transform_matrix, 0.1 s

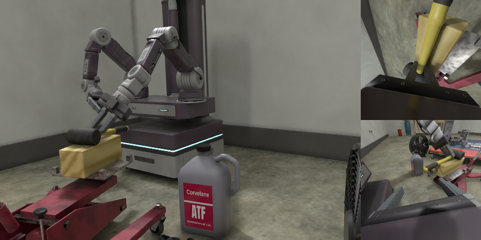R 373 -35 359, 23 88 -41, 97 -16 20, 110. L 655 215 333, 65 -26 -71, -24 82 -53, 22. Camera 1341 1178 560, -76 -63 -17, -63 77 -5
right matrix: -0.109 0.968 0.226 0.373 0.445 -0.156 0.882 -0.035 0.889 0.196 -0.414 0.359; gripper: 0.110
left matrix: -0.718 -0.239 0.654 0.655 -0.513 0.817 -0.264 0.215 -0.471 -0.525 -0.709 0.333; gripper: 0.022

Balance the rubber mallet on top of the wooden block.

right matrix: -0.110 0.968 0.226 0.372 0.445 -0.156 0.882 -0.034 0.889 0.197 -0.413 0.359
left matrix: -0.718 -0.240 0.653 0.654 -0.513 0.816 -0.265 0.216 -0.470 -0.525 -0.709 0.334; gripper: 0.032
